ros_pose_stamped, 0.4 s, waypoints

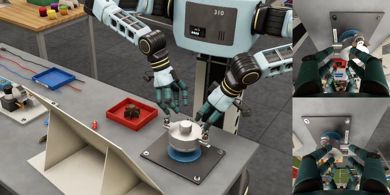R 432 20 139, 6 43 -90, -99 13 0, 39, tips 19 -29 131, 19 26 131, -19 26 131, -19 -26 131. L 449 133 138, -5 -43 -90, 99 -14 1, 39, tips 19 29 131, 19 -26 131, -19 -26 131, -19 26 131. Base. Camera 1302 407 756, -74 -42 -52, -49 87 -1
right_pose: {position: {x: 0.4325, y: 0.0204, z: 0.1385}, orientation: {x: -0.641, y: 0.734, z: 0.147, w: 0.171}}
right_gripper: {position: 0.0389}
right_thumb: {thumb_x: 0.0190, thumb_y: -0.0291, thumb_z: 0.1311}
right_index: {index_x: 0.0186, index_y: 0.0260, index_z: 0.1312}
right_middle: {middle_x: -0.0186, middle_y: 0.0255, middle_z: 0.1310}
right_ring: {ring_x: -0.0186, ring_y: -0.0257, ring_z: 0.1310}
left_pose: {position: {x: 0.4486, y: 0.1334, z: 0.1385}, orientation: {x: 0.736, y: 0.639, z: -0.167, w: 0.150}}
left_gripper: {position: 0.0387}
left_thumb: {thumb_x: 0.0187, thumb_y: 0.0289, thumb_z: 0.1314}
left_index: {index_x: 0.0186, index_y: -0.0260, index_z: 0.1311}
left_middle: {middle_x: -0.0186, middle_y: -0.0258, middle_z: 0.1307}
left_ring: {ring_x: -0.0186, ring_y: 0.0259, ring_z: 0.1308}
base: {forward: 0.0000, left: 0.0000, turn_left: 0.000}

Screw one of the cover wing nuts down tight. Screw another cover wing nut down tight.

right_pose: {position: {x: 0.4487, y: 0.0211, z: 0.1512}, orientation: {x: -0.804, y: 0.572, z: 0.130, w: 0.098}}
right_gripper: {position: 0.0354}
right_thumb: {thumb_x: 0.0183, thumb_y: -0.0257, thumb_z: 0.1306}
right_index: {index_x: 0.0186, index_y: 0.0260, index_z: 0.1314}
right_middle: {middle_x: -0.0186, middle_y: 0.0251, middle_z: 0.1312}
right_ring: {ring_x: -0.0186, ring_y: -0.0256, ring_z: 0.1311}
left_pose: {position: {x: 0.4698, y: 0.1415, z: 0.1507}, orientation: {x: 0.537, y: 0.831, z: -0.080, w: 0.118}}
left_gripper: {position: 0.0351}
left_thumb: {thumb_x: 0.0188, thumb_y: 0.0259, thumb_z: 0.1306}
left_index: {index_x: 0.0186, index_y: -0.0261, index_z: 0.1310}
left_middle: {middle_x: -0.0186, middle_y: -0.0253, middle_z: 0.1304}
left_ring: {ring_x: -0.0186, ring_y: 0.0254, ring_z: 0.1305}
base: {forward: -0.0001, left: 0.0001, turn_left: 0.001}
